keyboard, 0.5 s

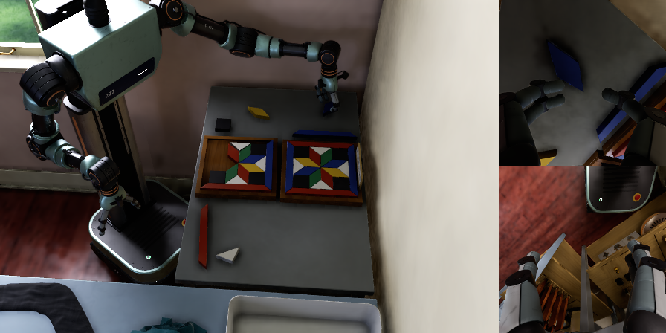R -450 1412 1006, 0 100 0, 64 0 77, 126, tips 0 -75 146, 12 74 147, -12 74 147. L 288 1355 1485, 7 99 -8, 37 -10 -92, 50, tips 0 35 133, 12 -32 131, -12 -32 131. Base. Camera 1402, -1 75 66, 100 1 0

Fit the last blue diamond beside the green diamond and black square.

L> d5 f3 w12 i1 q16 j3 x2 thumb 0 -1 -2
